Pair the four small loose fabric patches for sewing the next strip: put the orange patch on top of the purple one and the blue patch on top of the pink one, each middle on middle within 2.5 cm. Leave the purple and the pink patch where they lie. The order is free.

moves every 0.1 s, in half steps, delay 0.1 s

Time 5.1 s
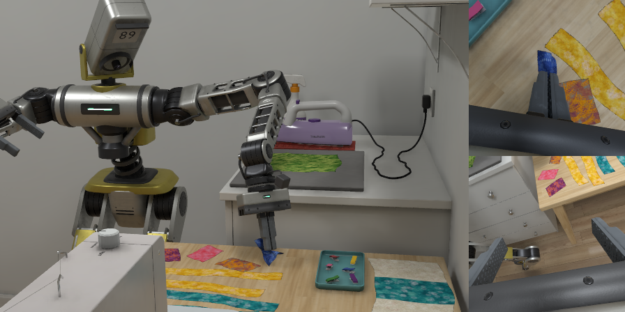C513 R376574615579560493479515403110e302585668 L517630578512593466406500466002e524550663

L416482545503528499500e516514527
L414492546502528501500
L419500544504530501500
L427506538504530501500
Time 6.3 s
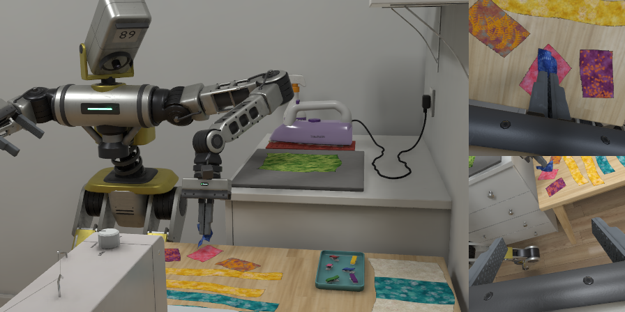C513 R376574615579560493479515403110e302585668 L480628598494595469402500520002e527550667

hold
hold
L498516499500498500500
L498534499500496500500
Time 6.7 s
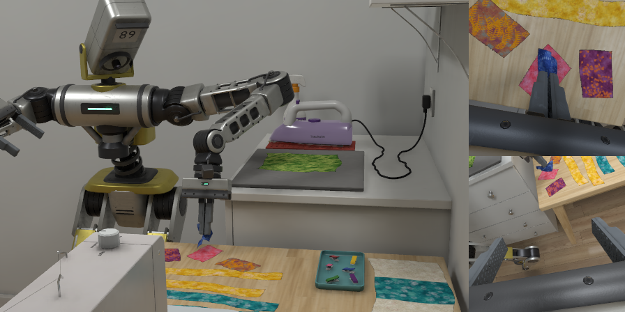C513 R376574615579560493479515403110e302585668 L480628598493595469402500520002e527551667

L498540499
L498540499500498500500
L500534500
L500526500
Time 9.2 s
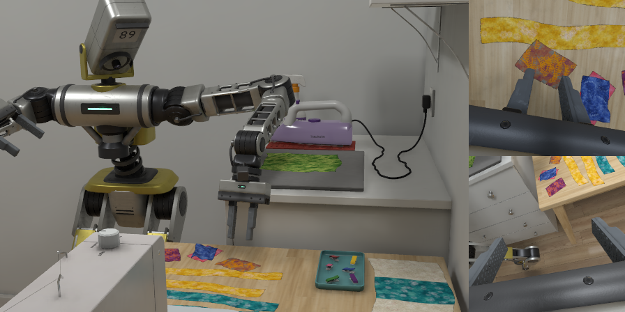C513 R376574615579560493479515403110e302585668 L500626584488594468406500535033e528554668

hold
L497520490
L492540480
L490548480
L493546483
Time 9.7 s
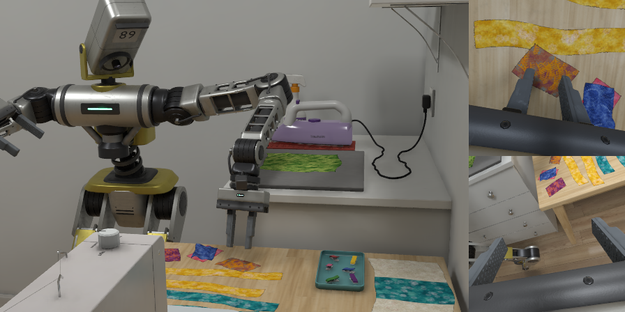C513 R376574615579560493479515403110e302585668 L499632582488594468406500535033e526552664

L495538490
L498528495
L499516497
L500508500
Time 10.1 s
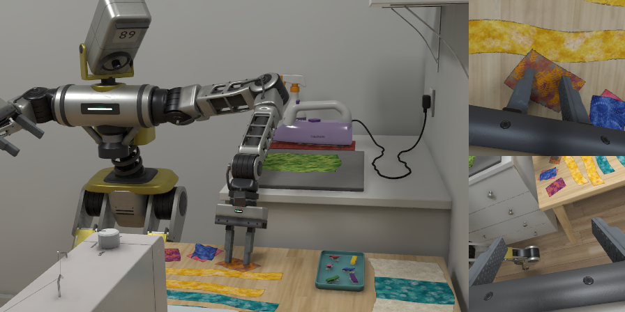C513 R376574615579560493479515403110e302585668 L498639579488594468406500535033e522552658

hold
hold
L501508503500502500494
hold
L501508503502500501494
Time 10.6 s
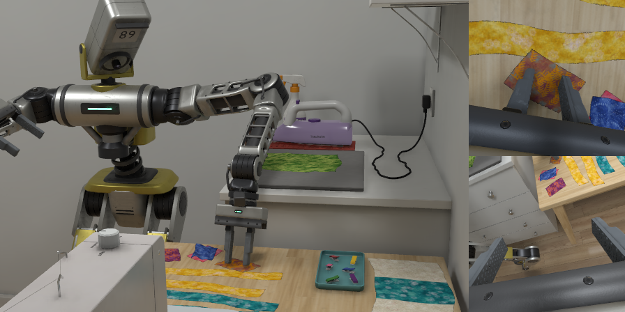C513 R376574615579560493479515403110e302585668 L498639579488594467406500535033e522552658

hold
L501508503502500501494
hold
L501508503501500498494
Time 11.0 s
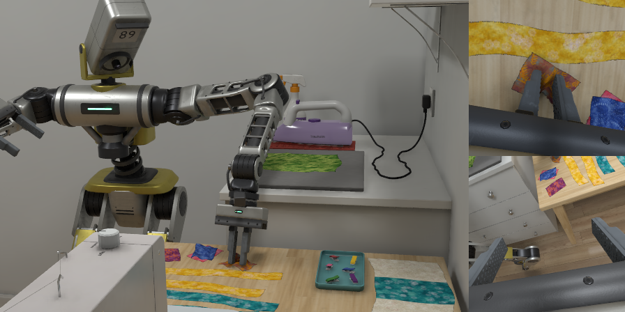C513 R376574615579560493479515403110e302585668 L498639579487594467407500536016e522552658

hold
L501508503502500501497
hold
L501508503502500501497
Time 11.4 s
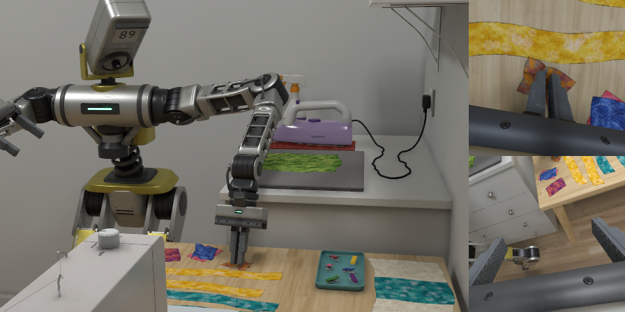C513 R376574615579560493479515403110e302585668 L498639579488594467407500536006e522552658

hold
hold
hold
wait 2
L499480504
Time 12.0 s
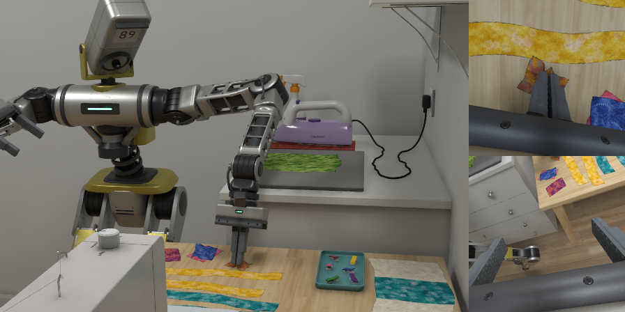C513 R376574615579560493479515403110e302585668 L498639579487594467407500536002e522552658

L491454507501502498500
L465436515501508498500
L438438527502516501500
L417454537502520501500
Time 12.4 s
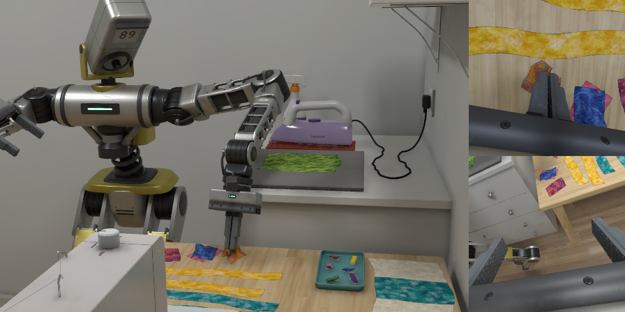C513 R376574615579560493479515403110e302585668 L495630581487594468408500538002e523549661

L404474543503524499500e494482498
L400490543503526499500e488482487
L404502543503526499500
L417508537502526501500
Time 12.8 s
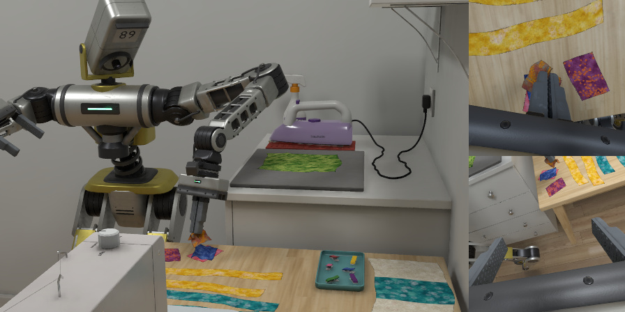C513 R376574615579560493479515403110e302585668 L475624590482594472416500554002e522545661

L430512531502524501500
L445516523500522500500
L462516518500518500500
L480510510502510501500
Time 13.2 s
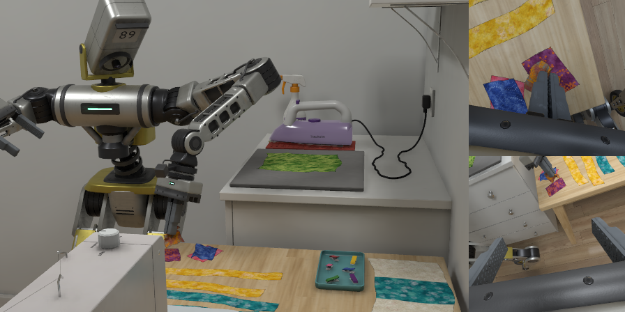C513 R376574615579560493479515403110e302585668 L458627598478595477428501569002e517541655

hold
hold
hold
L499518497
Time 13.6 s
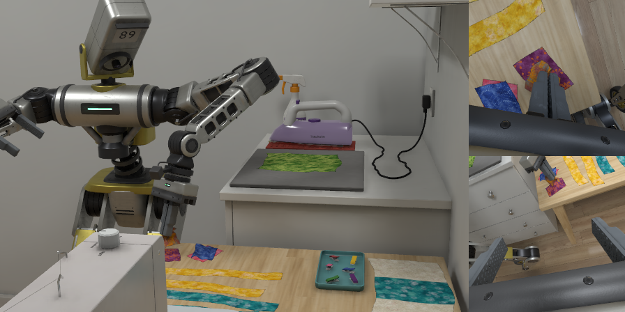C513 R376574615579560493479515403110e302585668 L456627598477595478430500571002e515541653

L499534497
L498542499
L497540501
L500534500
